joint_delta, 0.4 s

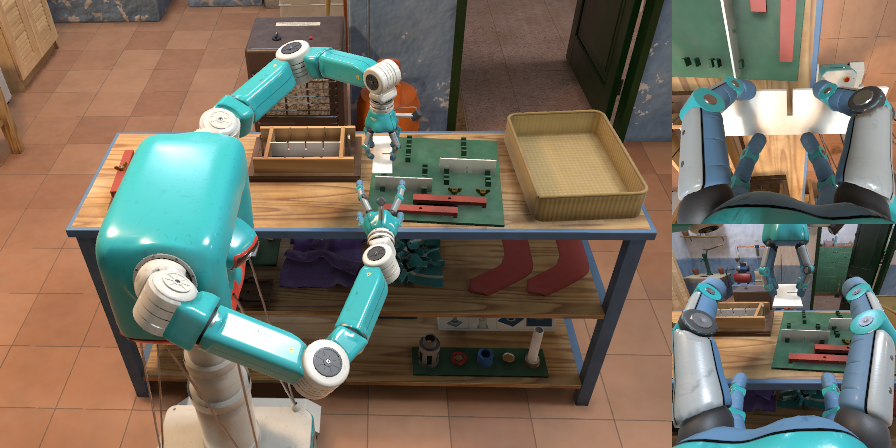R joints 62 21 -59 89 -45 20 -116, 442 158 213, 0 100 2, 70 2 -71, 125, tips 0 -69 124, 70 0 124, 0 70 124, -70 0 124. L joints 78 79 -58 103 -79 99 -4, 445 362 219, 0 1 -100, 68 -74 -1, 64, tips 0 42 123, 41 0 123, 0 -35 123, -33 0 123. Torso joints 418. Base. Camera 429 -1112 1240, -6 75 -65, 100 4 -4

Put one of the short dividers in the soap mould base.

R520462491462493492503468t500514500i480500500m500480500r520500500 L500500500500500500500485t500490498i478500495m500520494r520500493 B500500500
